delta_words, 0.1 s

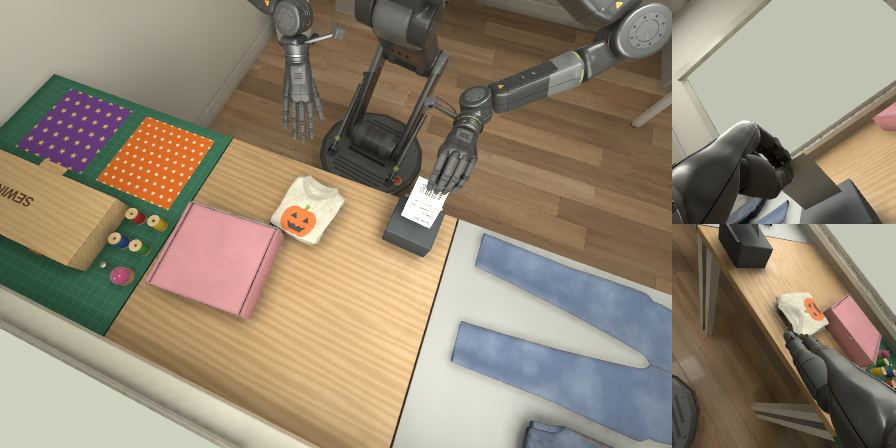R -86 675 618, -1 99 17, 1 17 -99, 29, tips 55 104 74, 27 143 96, 5 153 102, -17 145 98, -40 123 85. L 211 603 330, -35 61 -70, 27 79 55, 0, tips 15 -43 123, 21 -54 125, 4 -55 125, -12 -52 121, -28 -52 109. Base. Camera 779, -1 93 37, 100 1 0

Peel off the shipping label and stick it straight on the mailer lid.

R right 0t500500500i500500500m500500500r500500499 L up 22 near 1 tipaway 0t500494498i499507497m500502499r500501500l500500500
